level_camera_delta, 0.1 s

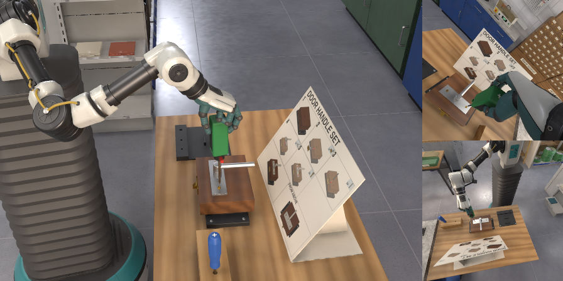R 10 721 1017, 0 100 -2, 97 0 25, 36, tips 15 20 124, 24 71 125, 7 71 125, -10 42 56, -22 42 51. Base. Camera 1010, -1 60 80, 100 1 0

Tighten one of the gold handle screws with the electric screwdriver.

R499504501500500501485t502529492i499485496m499485495r500500500l501499501 B500500500
